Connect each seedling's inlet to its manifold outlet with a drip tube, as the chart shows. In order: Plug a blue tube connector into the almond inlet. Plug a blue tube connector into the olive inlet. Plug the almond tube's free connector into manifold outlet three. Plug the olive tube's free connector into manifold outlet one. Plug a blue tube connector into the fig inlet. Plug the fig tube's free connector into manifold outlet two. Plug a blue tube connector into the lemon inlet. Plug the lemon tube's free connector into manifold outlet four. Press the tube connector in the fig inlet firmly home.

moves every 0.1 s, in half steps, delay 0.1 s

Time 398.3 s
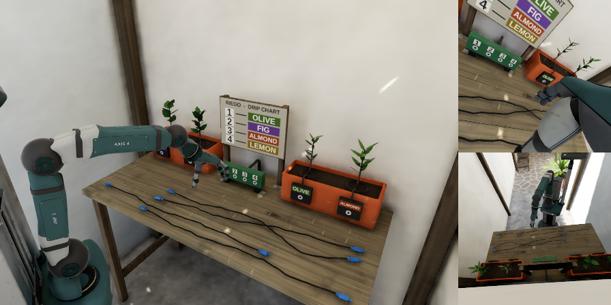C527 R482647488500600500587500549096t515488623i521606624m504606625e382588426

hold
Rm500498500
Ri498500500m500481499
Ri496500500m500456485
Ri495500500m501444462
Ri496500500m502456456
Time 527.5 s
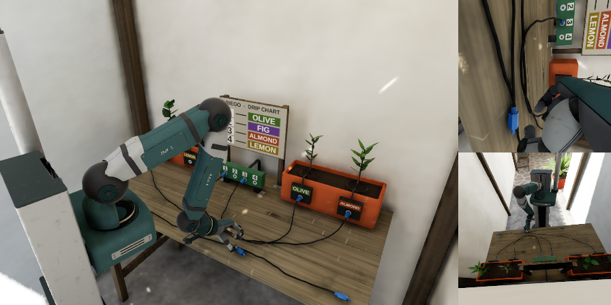C527 R508697460564572474540497591016t517526606i517568608m506543574e491573458

hold
hold
hold
hold
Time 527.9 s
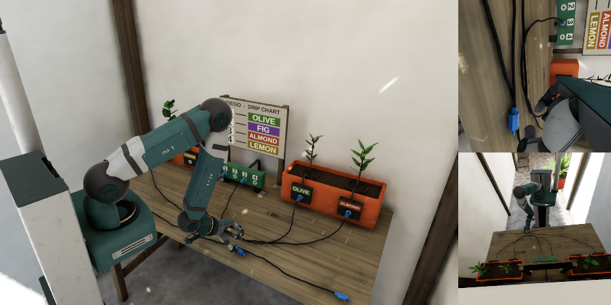C527 R509698460564572474540497591016t517526606i517568608m506543574e490573458

hold
hold
R505520497500502500500
R511542494
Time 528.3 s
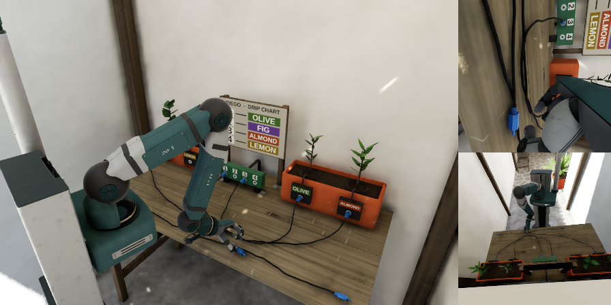C527 R509699460564572474541497591016t517526606i517568608m506543574e491575458

R509548496500502500500
R502540498
R500522500
hold
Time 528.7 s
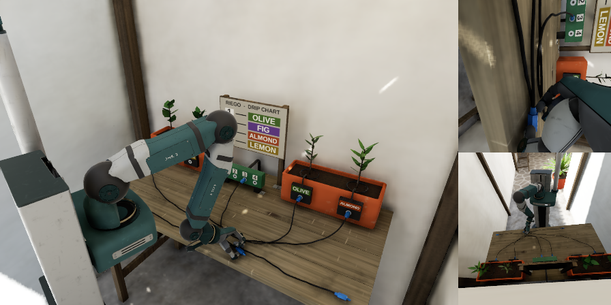C527 R510707460564572473542497591015t517525606i517568608m506543574e494584458

hold
Rt501505500i501495500
hold
Ri501495500
Ri500495500
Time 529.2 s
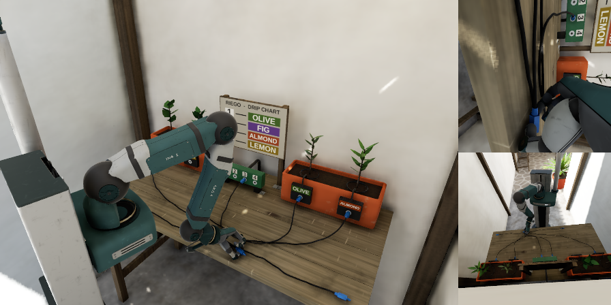C527 R510707460564572473542497591010t517529606i518565608m506543574e494583458

Ri500495500
Rt500502500i500495500
Rt501503501i501495500
Ri501495500
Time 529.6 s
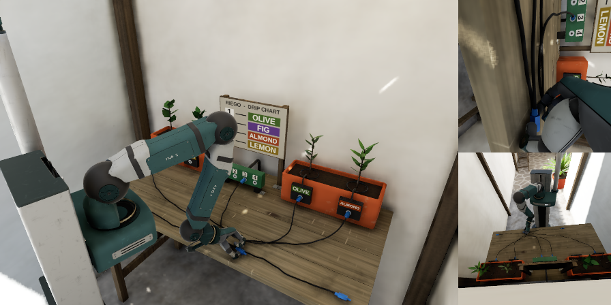C527 R510707460564572473542497591006t517531606i518561608m506543574e494583458

R498502498t501501499i501497498
Rt501506497i501493496m500500497
Rt501510495i502490494
Ri502490495m500500497
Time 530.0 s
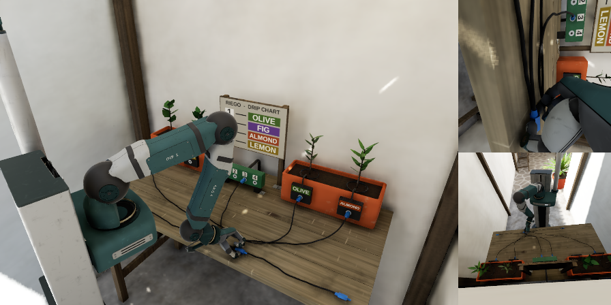C527 R510707460564572473542497591004t517533606i518559607m506543572e494583458

Rm500500497
R498496500i501490495m500500497
R498488500m500500497
R500476500i501491496m500500497
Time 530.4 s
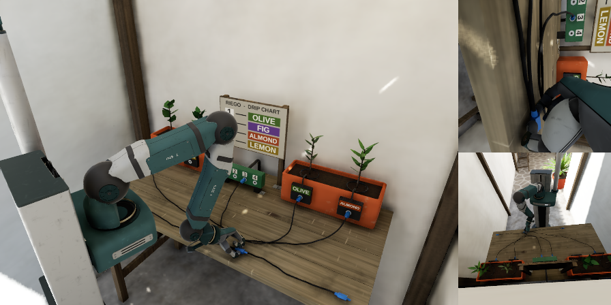C527 R510706460564572473542497591003t517533606i518559608m506543569e494583458

R500466500t501505498i501493498m500500497
R500458500t501504498i501494498m500500497
R500456500m500500497
R500470498
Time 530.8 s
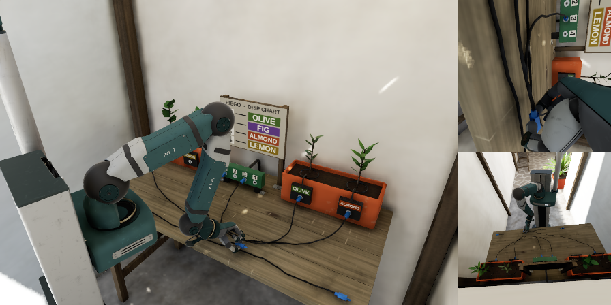C527 R510698460564572473542497591003t517533607i518559608m507543565e491574457

Rm500501498
hold
hold
R517486532496490499500t501507497i502492496m500501500
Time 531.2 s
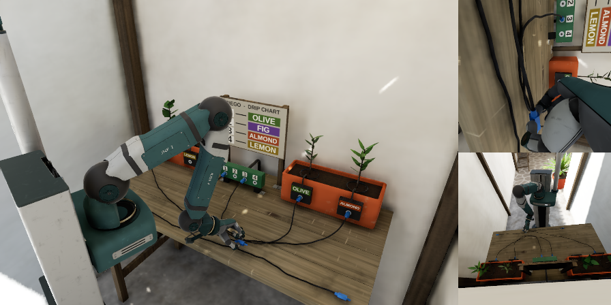C527 R510697460564572473542497591004t517533607i518559608m507544563e490572456

R533472565492482499500t501510495i502489494
R540464591488474498500t501512494i502488493
R539462599486472497500t502512494
R534462604484470497500t502514492i503486491m500500499
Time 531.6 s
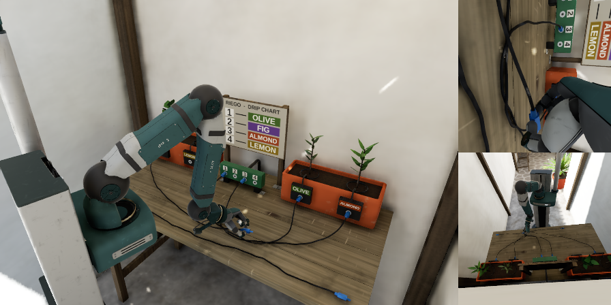C527 R518690475569569478526504596004t517533607i518558608m507545563e482562461

R524466604482468497500t503516491i504484490
R510472599481466494500t503519489i504482488
R500476591479466492500t503521488i504481487
R491482584479466492500t503523486i505479485
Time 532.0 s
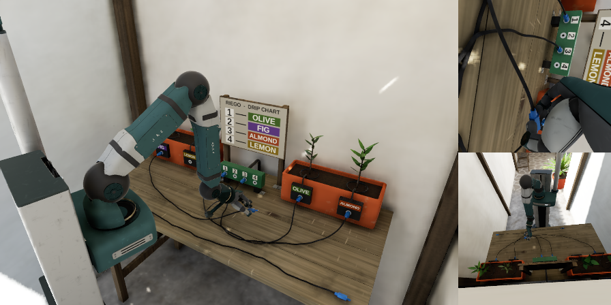C527 R522685493575565485507515599004t518533607i518558608m507545563e475556465

R484486578479466492500
R477490571479466492500
R474492566479466490500
R472492564479466490500
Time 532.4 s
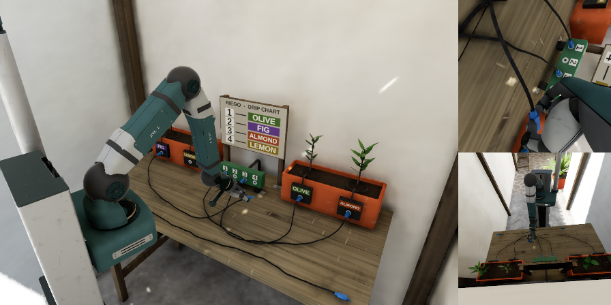C527 R519682508581558494485530594004t517533607i518558608m507545563e468554470

R468494561479466490500
R465496557479466490500
R462500554481466490500
R462500552482466489500
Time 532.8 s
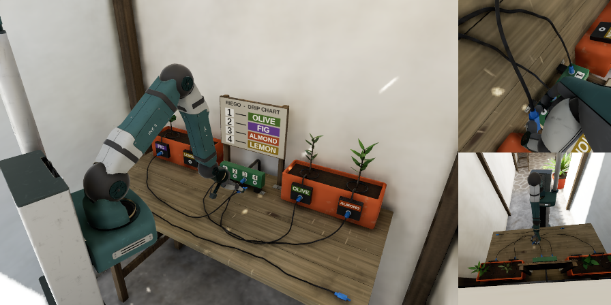C527 R513681521585552507466545582004t517533607i518558608m507545563e463553475

R460500552482466489500
R460500550482466489500
R460500550482466489500
R460502550482466489500
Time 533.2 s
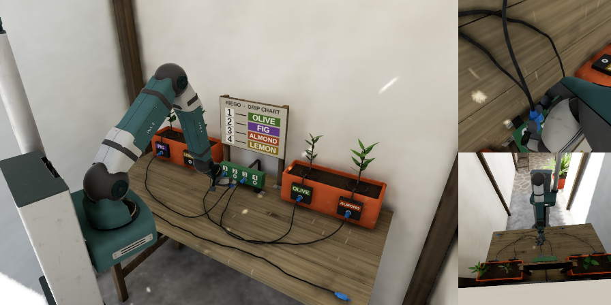C527 R504680533586546523451560563004t517533607i518558608m507545563e457554480

R458502549482464489500
R460500552484464487500
R462500552484464487500
R468502561484466487500
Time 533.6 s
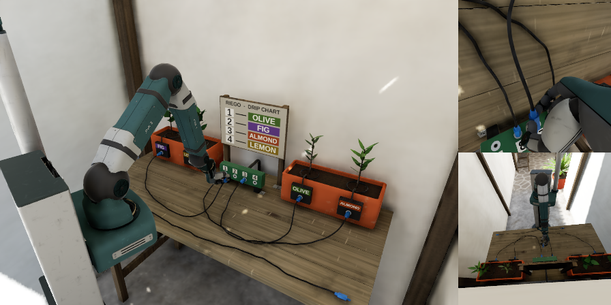C527 R497680542583543537444570544004t517533607i518558608m507545563e453554483

R477506571486468489500
R497510571489478492500
R513510561
R514506537
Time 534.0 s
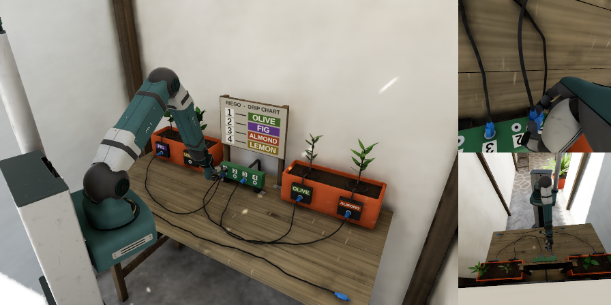C527 R495682556577541548443578526004t517533607i518558608m507545563e450558488

R506502513500498500500t503519488i504482488
Rt502515491i503485491m500501498
Rt501511494i502489494
R502502500m500500499
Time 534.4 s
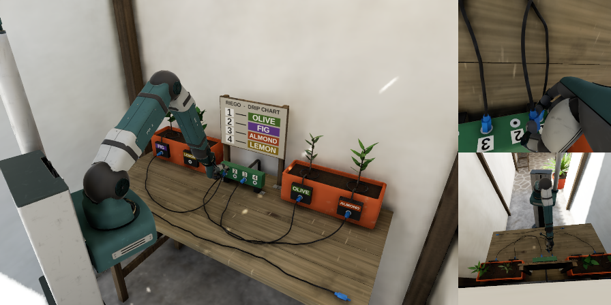C527 R496682559577541549443578525004t518533607i519558608m507545562e451561489

R517510497500502498500m500500501
R533522496501502496500
R541538499501502494500
R537548507
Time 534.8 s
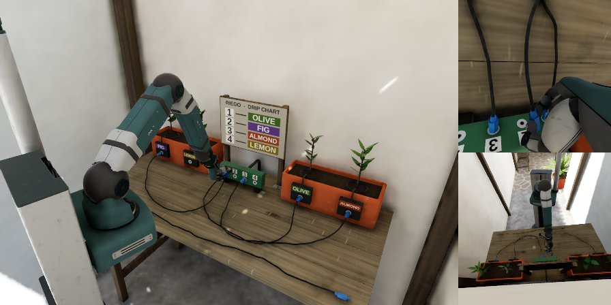C527 R500685559578539548444579526004t517533607i518558608m507546562e453563490

R523546510501500496500t501512493i502488493
R510538512t502514492i503486492
R502520509t502517490i503484490
R499508504t502513493i503488493
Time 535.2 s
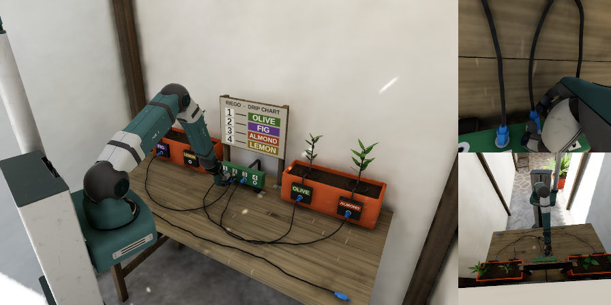C527 R505694561579538548446580526004t517533607i518558608m507546562e457572493

Rt501511494i502488494
hold
R500500500500500500500
hold
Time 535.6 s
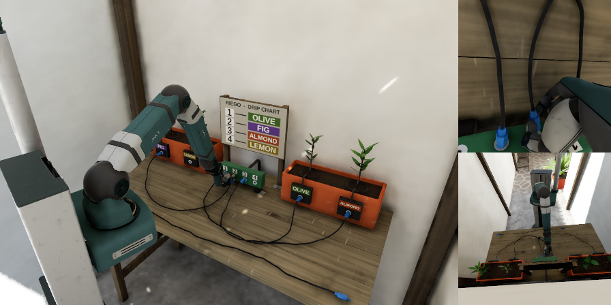C527 R505695561579538549446580527004t517533607i518558609m507546562e457573494

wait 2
R502498500
R504498501
R504500503
hold
R502500502
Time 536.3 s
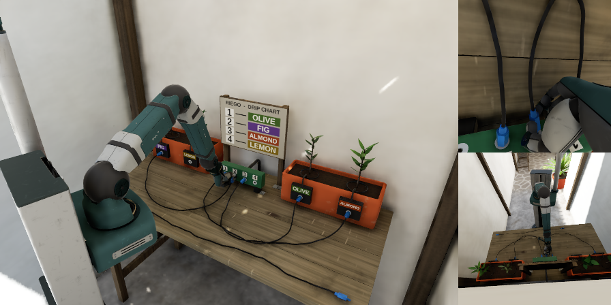C527 R505695562579537549446580527004t517533607i518558609m507546562e457573494

R504498503
R503500505
R503500505
R503500505
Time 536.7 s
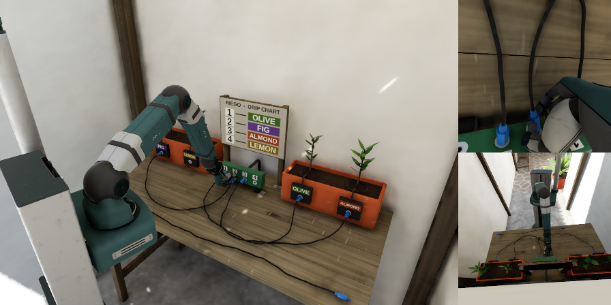C527 R506694562579537548446580527004t517533607i518558609m507546562e457574494

hold
Rt502513493i503487492
Rt502515492i503485491
Rt502517490i503483489
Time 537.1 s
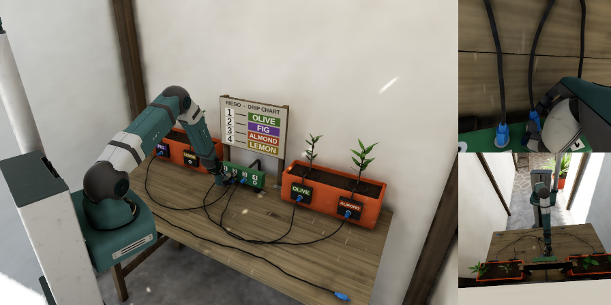C527 R506695563579538548446580526004t517533607i518558609m507546562e457574494

R500498502t502519489i504482488
R497496506500498500500t502518490
R492492509t502517490i502484489
R494492509502498498500t502516492i503485491
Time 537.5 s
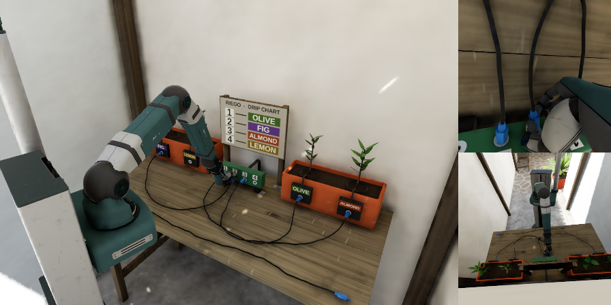C527 R505694563579538549446580526004t518533607i519558609m507546562e457573494

R497494506t501515492i503486491
Rt501514493i503487492
Rt500513493
Rt500515491i503486491m500499501
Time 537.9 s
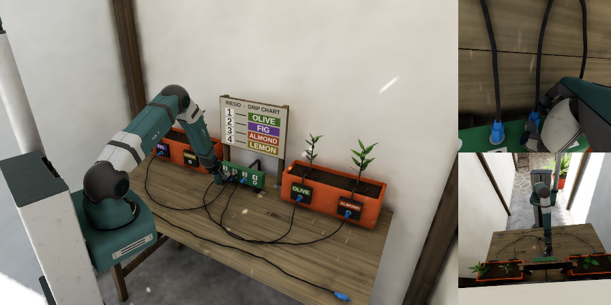C527 R505693564579537550446580527004t519533607i518558609m507546562e456573494

Rt502522486i505480486
R501496504502502500500t502523485i505479484
R505496507t502524485i505478484
R508496512
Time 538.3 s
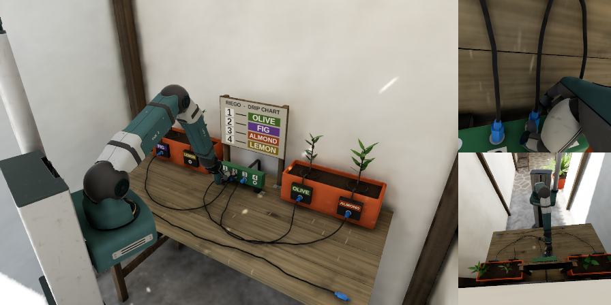C527 R504693564579537549446580527004t519533607i518558609m507545563e456573494

R510496514
R510494514
R510494514
R510492514
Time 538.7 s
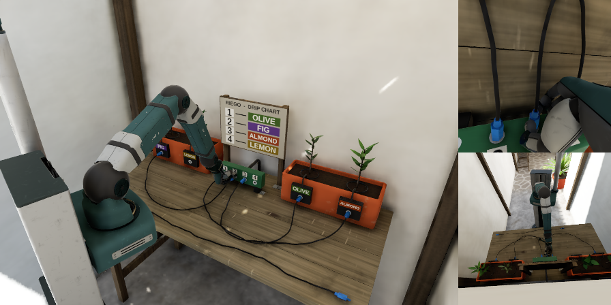C527 R505693565579537549446580527004t519533607i518558609m507545563e457574494

R509494516
R509496516
R510498514
R510500510
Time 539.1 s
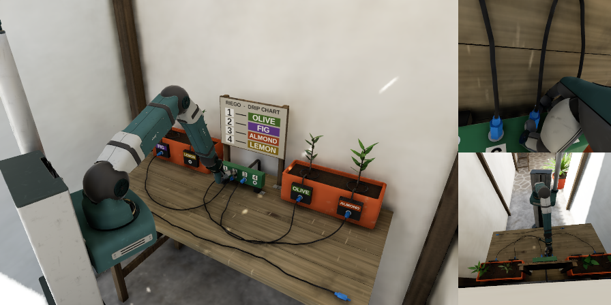C527 R505693566579537549446580527003t520533607i518558609m506545563e457574494

R511498508
R511496506
R508496503
R502496500
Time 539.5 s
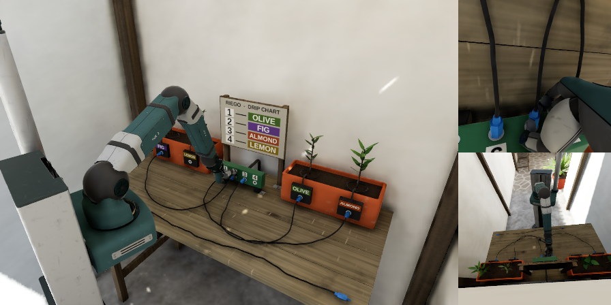C527 R506693566579537549446580527003t520533607i518558609m506545563e457574494

R500498498
R499498496
hold
hold
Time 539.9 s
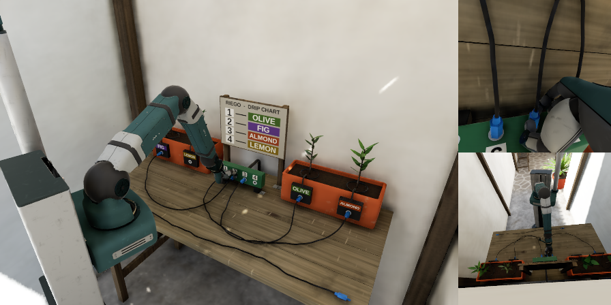C527 R505693566579536550446580527003t520533608i518558609m506545563e457574494

hold
Rt500517490i504484489m500500502
Rt499505496i501497495m500499507
Rt498495499i499507498m500499507
Rt498493500i499509499m500500507
R499500496t498492501i499509500m500500504
